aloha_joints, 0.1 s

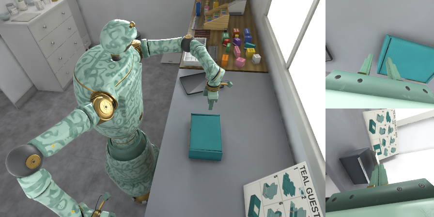R joints 46 116 -105 109 -81 -73 118, 318 -586 133, 99 3 -14, 14 0 99, 0. L joints 105 18 -96 82 127 -104 101, 546 69 135, -1 0 -100, 10 -100 0, 36. Torso joints 265. Base. Camera 510 -737 927, -20 67 -72, 98 21 -7
[1.827, 0.322, -1.672, 1.427, 2.225, -1.817, 1.769, 0.33, 0.795, 2.020, -1.839, 1.905, -1.418, -1.280, 2.056, 0.00, 0.265, 0.000, 0.000, 0.000]

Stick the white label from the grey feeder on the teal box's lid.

[1.827, 0.321, -1.672, 1.427, 2.225, -1.817, 1.766, 0.33, 0.787, 1.998, -1.718, 2.035, -1.344, -1.130, 1.854, 0.00, 0.265, 0.000, 0.000, 0.001]
